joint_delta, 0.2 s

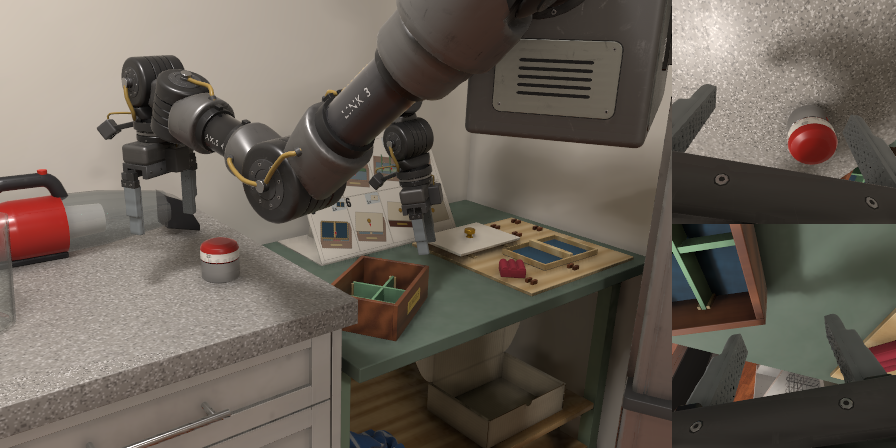R joints 73 45 -116 109 -64 -13 -37, 341 -330 889, -22 -3 -98, 18 -98 -1, 68. L joints 42 -12 -10 70 -5 -113 20, 625 96 1019, 0 0 -100, 0 -100 0, 110. Torso joints 905. Base. Camera -72 866 1339, 43 -84 -31, -89 -46 1

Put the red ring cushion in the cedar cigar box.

R478624482578554408398500 L499500499502500499501500 B500500500
